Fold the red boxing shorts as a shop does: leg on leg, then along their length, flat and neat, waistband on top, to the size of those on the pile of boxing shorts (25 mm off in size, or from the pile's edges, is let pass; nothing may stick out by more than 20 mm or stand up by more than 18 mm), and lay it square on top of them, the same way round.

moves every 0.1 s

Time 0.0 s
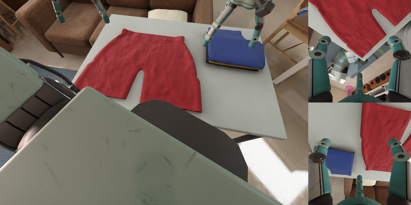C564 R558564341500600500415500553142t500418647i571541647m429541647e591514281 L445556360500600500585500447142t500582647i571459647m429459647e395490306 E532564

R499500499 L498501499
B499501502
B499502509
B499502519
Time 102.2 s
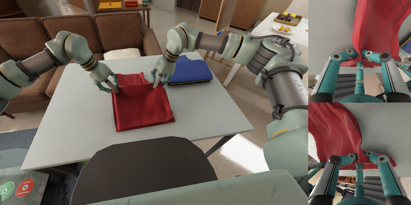C552 R503605359464593494561518423005t500489644i510504644m492505644e585548327 L454605351536593506531482593006t500513644i509495643m491496643e388559294 E491552

hold
hold
hold
hold
R500497499 L500497498
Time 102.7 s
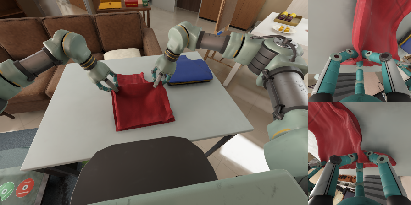C552 R503604359463593494560519423005t500489644i510504644m492505644e586548327 L454604351537593506530481593006t500513644i509495643m491496643e388559293 E491552

R500495499 L500495498
R500490499 L500490498501500500500
R501486499 L500486499
R501480498501500501500 L500480499
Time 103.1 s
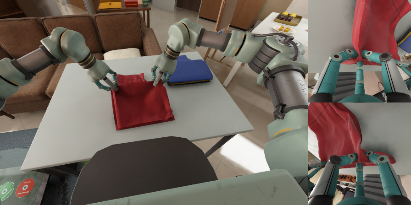C552 R503601360463593494560519423005t500489644i510504644m492505644e586547327 L454601351537593507530481593006t500513644i509495643m491496643e388558293 E491552

R501476498 L500476499501500500500
R501471498501500501500 L500471498502500499500
R501467498501499501500 L500467498
R501463499502499502500 L500464498502500499500
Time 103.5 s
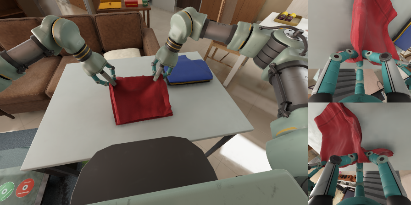C552 R503592359462592495560520423005t500489644i510504644m492505644e586543327 L454593351538592509530479593006t500513644i509495643m491496643e387553293 E491552

R501462499 L500462498502501499500
R501461499502500502500 L500461499
R501462498 L500461499502500499500e502483501
R500462498502500502500e499479497 L500462499503500500500e503484501
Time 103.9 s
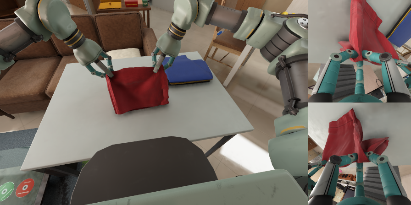C552 R503580359460592496560523424005t500489644i510504645m492505644e587536326 L454580351539592510530477592006t500513644i509495643m491496643e387546293 E491552

R500463499503500502500 L500463498503500500500
R500464499505500501500 L500464499505500500500
R501465499506500501500 L500465499506500501500
R500466500507500501500 L500466500507500501500
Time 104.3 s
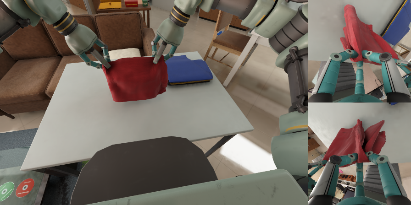C552 R503569360459591501560528425005t500489644i510504645m492505644e587529324 L454569351538591515530472591006t500513644i510495643m491496643e387541293 E491552

R500466501508500502500 L500466500508500501500
R500468501508500501500 L500467501508500501500
R500469502509500501500 L500469502509500501500
R500471502509500501500m514492491 L500471503509500502500
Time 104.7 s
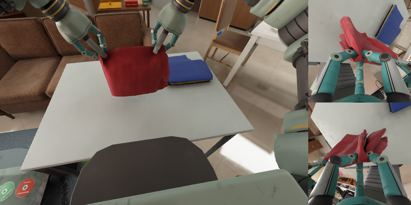C552 R503559361457590510559536428005t500489644i510504645m492505644e588524323 L454559352537590524531464588006t500513644i510495643m492496643e387535292 E491552

R499473504511500502500 L499473504511500502500
R499475506512500502500 L499475506512500502500
R499476508512500503500 L498476508512500502500
R499478509512500502500 L498478509512500502500
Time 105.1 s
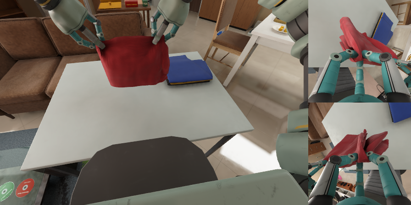C552 R502551364455587521558546433005t500489644i510504645m492505644e589521321 L453551355535587535532454583006t500513644i510495643m492496643e387531291 E491552

R499480510512500502500 L498480510512500502500
R498483510511500502500 L498483510511500502500
R498486510509500502500 L498485510510500502500
R498489509508500502500 L498489508508500501500
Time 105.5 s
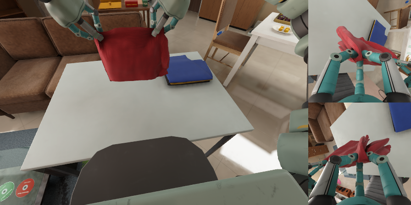C552 R502546368453583531557555439005t500489645i510504645m492505644e589519320 L453546359533583545533445577006t500513644i510495643m492496643e387529291 E491552

R499491507506500501500 L499491507506500501500
R499493504505500501500 L499494505504500501500
R500495502 L500495503503500501500
hold
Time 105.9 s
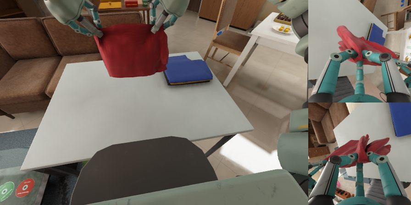C552 R501544370452581535557559442005t500489645i510504645m492505644e589519320 L452544361533581549534442574006t500513644i510495643m492496643e387529291 E491552

hold
R501498499
hold
hold
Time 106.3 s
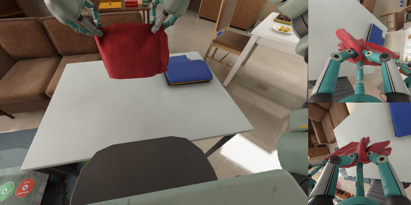C552 R501544370452581535557559442005t500489645i510504645m492505644e590519320 L452544362532581549534441574006t500513644i510495643m492496643e387529291 E491552

hold
hold
hold
hold
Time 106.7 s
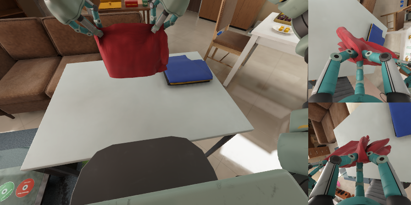C552 R501544370452581535557559442005t500489645i510504645m492505644e590519320 L452544362532581549534441574006t500513644i510495643m492496643e387529291 E491552

hold
hold
hold
hold
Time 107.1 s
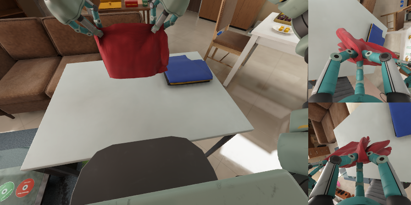C552 R501544370452581535557559442005t500489645i510504645m492505644e590519320 L452544362533581549534441574006t500513644i510495643m492496643e387529291 E491552

hold
hold
hold
hold
B500498500
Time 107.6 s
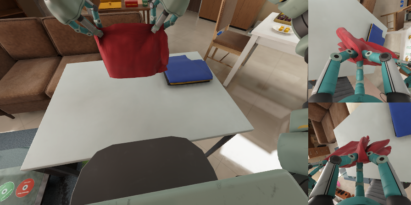C552 R501544370452581535557559442005t500489645i510504645m492505644e590519320 L452544362532581549534441574006t500513644i510495643m492496643e387529291 E491552

B500491500
B501481500
B501469501
B502458501
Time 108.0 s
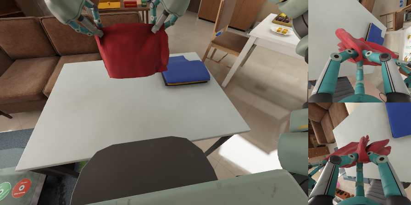C552 R502544370453581535557558442005t500489645i510504645m492505644e592519320 L453544362533580549533441574006t500513644i510495643m492496643e389529291 E491552

B502448501
B502441501
B502436502
B502433502
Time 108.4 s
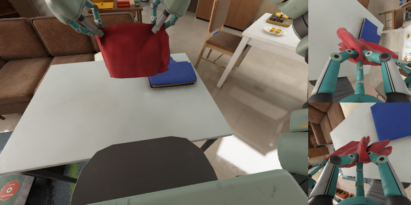C552 R502544370452581535556559442005t500489645i510504645m492505644e590519320 L453544362532581549534441574006t500513644i510495643m492496643e387529291 E491552

R499498498 B503431502
B503432501
B502435501
B502441501
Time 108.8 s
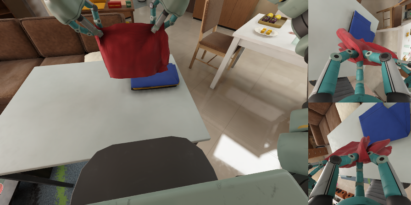C552 R501544370452581535556559442005t500489645i510504645m492505644e589519320 L452544362532581549534442574006t500513644i510495643m492496643e387529290 E491552

B502448502
B502456501
B501466501
B501478500
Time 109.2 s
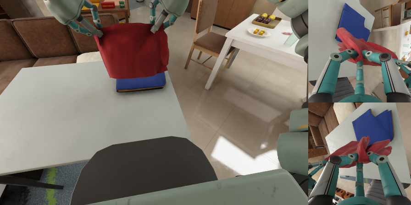C552 R501544370452580535556559442005t500489645i510504645m492505644e588519320 L452544361532581549534442574006t500513644i510495643m492496643e386529290 E491552

B500490500
hold
hold
hold
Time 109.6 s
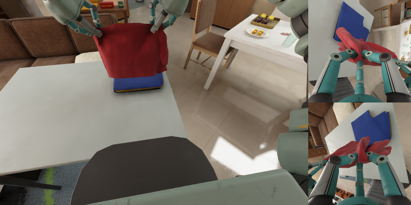C552 R501544370452581535557559442005t500489645i510504645m492505644e589519320 L452544361533581549533441574006t500513644i510495643m492496643e387529290 E491552

hold
hold
hold
hold
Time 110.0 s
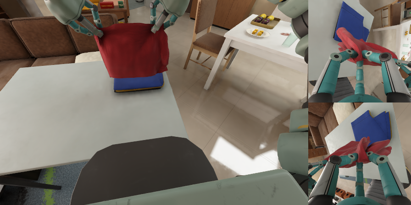C552 R501544370452581535556559442005t500489645i510504645m492505644e589519320 L452544362532581549534441574006t500513644i510495643m492496643e387529290 E491552

hold
hold
hold
hold
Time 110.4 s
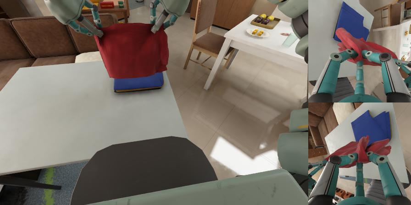C552 R501544370452581535557559442005t500489645i510504645m492505644e590519320 L452544362533581549534441574006t500513644i510495643m492496643e387529291 E491552

hold
hold
hold
hold
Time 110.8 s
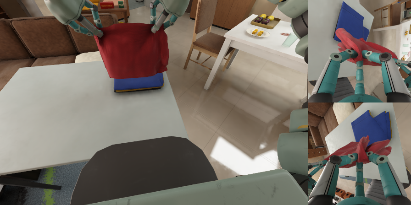C552 R501544370452581535557559442005t500489645i510504645m492505644e590519320 L452544362532581549534441574006t500513644i510495643m492496643e387529291 E491552

hold
hold
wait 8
R500499500 L500499500
R500499502501500500500 L500499502501500500500
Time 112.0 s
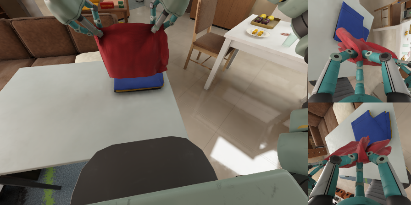C552 R501544370452581535557559442005t500489645i510504645m492505644e590519320 L452544362533581549534441574006t500513644i510495643m492496643e387529291 E491552

R500499506502500500500 L500499506502500500500
R500498510504500501500 L499498510504500501500
R499498515505500501500 L499498515505500501500
R499498519507501501500 L498498519507500501500
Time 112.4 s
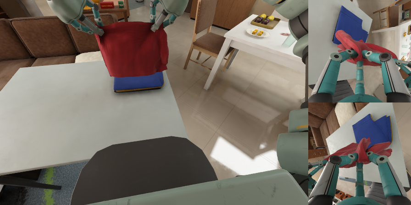C552 R501544374452579538556561445005t500489645i510504645m492505644e589519321 L452544366532579552534439571006t500513644i510495643m492496643e388530291 E491552

R498499524508501501500 L498498524508500501500
R498499527510501501500 L497498528509500502500
R497499531511500502500 L496498531511500502500
R497498533511500502500 L496498533511501502500
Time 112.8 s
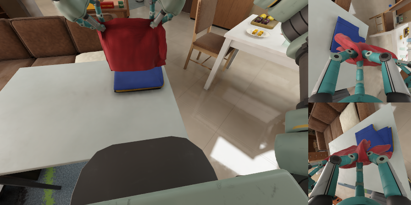C552 R500544384451574546555568451005t500489645i510504645m492505644e587521322 L451544376531574560535432565006t500513644i510495643m492496643e390531293 E491552

R497499535512500502500 L496499535512501502500
R496498535512501502500 L495498536512501502500i488507493
R496499535512501502500 L495499535512500502500
R496499535512501502500 L495499535512500501500
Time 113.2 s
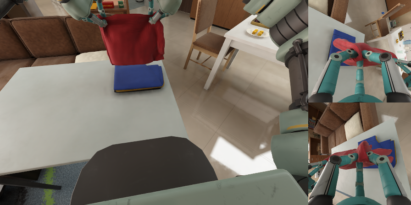C552 R498544396449566556553575460005t500489645i510504645m492504644e584525324 L449544388530566569538426555006t500513644i509495643m491496643e393535296 E491552

R496500535513500502500 L495500535513500502500t500490495
R495501535513500502500 L494500535513500502500
R495501535513500502500 L494502535513500502500
R495502534512501502500 L494502534513500502500
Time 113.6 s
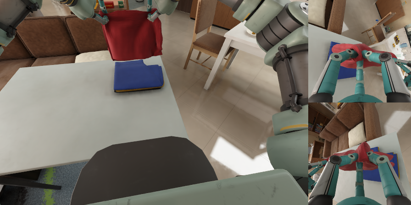C552 R496544408448557564551581471005t500489645i510505645m492504644e580529327 L447545400529557577539420544006t500513644i509495643m491496643e396539299 E491552

R495502534513500502500 L494503534513499502500
R495503534513500502500 L495503534513499502500
R494504534513500502500 L494503534513500502500
R495504534513501502500 L495504534513500502500
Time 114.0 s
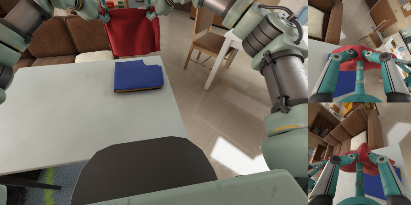C552 R495546420447546571550585482004t500489645i510505645m492504644e575535329 L445546412528546584541415533006t500513644i509495643m491496643e400544303 E491552

R494505533513501502500 L494505533513500502500
R495505532513501502500 L495506533513499502500
R495507530513501502500 L495507531513499502500
R496508529512501502500 L496507529512499502500
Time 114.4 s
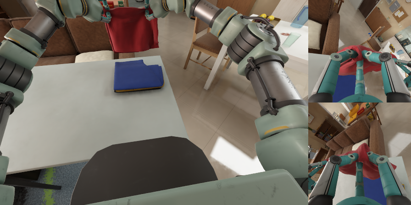C552 R493548432447534577548588494004t500489645i510505645m492504644e568541331 L444548424526534590543412521006t500513644i509495643m491496643e406549306 E491552

R497508525511501502500 L496508525511499502500
R497508521510501501500 L496506521510499502500
R497505516508501501500 L497506516508499502500
R498504512506501501500 L498504512507499501500
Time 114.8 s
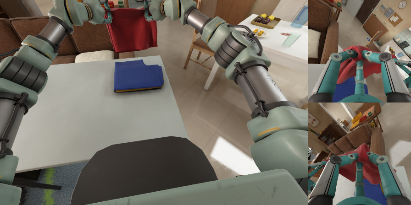C552 R491550440447526581546589502004t500489645i510505645m492504644e561546332 L442550432525525593545411512006t500513644i509494643m491496643e413553309 E491552

R498502508505501501500 L499502508
R500501504 L499501504503499500500
R500500500502500500500
hold
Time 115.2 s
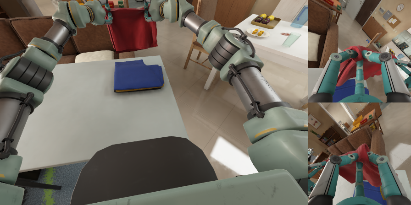C552 R491551442447522582546589505004t500489645i510505645m492504644e557548332 L442551434524522594545411510006t500513644i509494643m491496643e416553310 E491552

hold
hold
L501498497
hold
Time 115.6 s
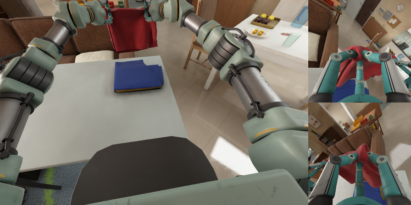C552 R491551442447522582546589506004t500489645i510505645m492504644e557548332 L442551434524522594545411510006t500513644i509494643m491496643e416554310 E491552

hold
hold
hold
hold
